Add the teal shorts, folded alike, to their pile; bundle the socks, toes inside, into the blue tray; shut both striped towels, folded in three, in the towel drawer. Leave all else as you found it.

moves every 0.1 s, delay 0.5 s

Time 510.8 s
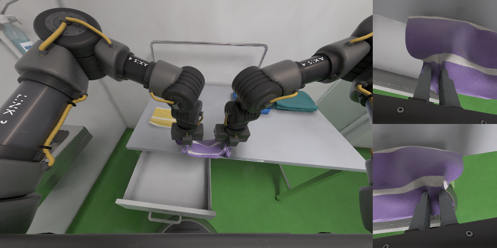C547 R535610317501600507600499494015e589516316 L496610320501600508600499494013e440517322 E500547

R460511487498502501500 L460511488498502501500
R459516486498502501500 L459516487497501501500
R462522487498501500500 L461522487497501501500
R467526489498501500500 L467526489498501500500
R479530493 L479530492
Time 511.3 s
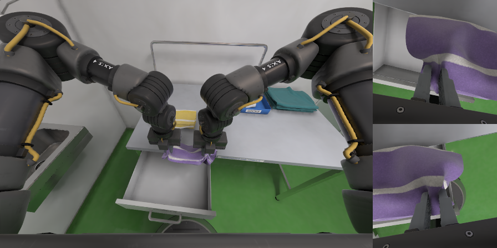C547 R516613311501600504600500491015e569518321 L477613315501600504600499491013e422519322 E500547

R491532496 L490532497
R499535500502500501500 L498535500501500501500
R501538501e489528502 L501538501502500500500e506530506
R500542501503500500500 L501542500503500500500e508536506
R500544501 L500543500503500499500e504539504
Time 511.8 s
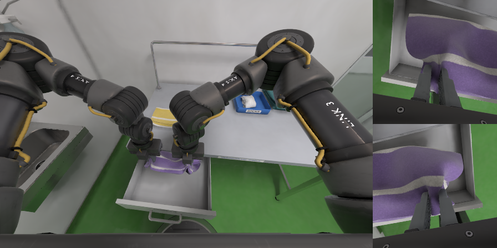C547 R499624305501600501599499489015e551528323 L460624310501600501599499489013e408529322 E500547

R500538500502500500500 L500537500e502534503
R501527500502500500500 L500527501502500500500
R501514500 L501515500
R501505500
L500500500
